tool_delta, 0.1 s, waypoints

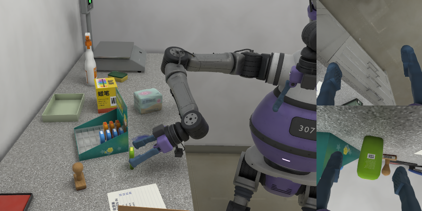R -57 549 708, -86 51 -1, -3 -6 -100, 86. L 399 367 673, 0 100 0, 92 0 -40, 100. Camera 607, 1 47 88, 100 -2 0

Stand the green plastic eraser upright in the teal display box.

R490501498518518526500 L500500500
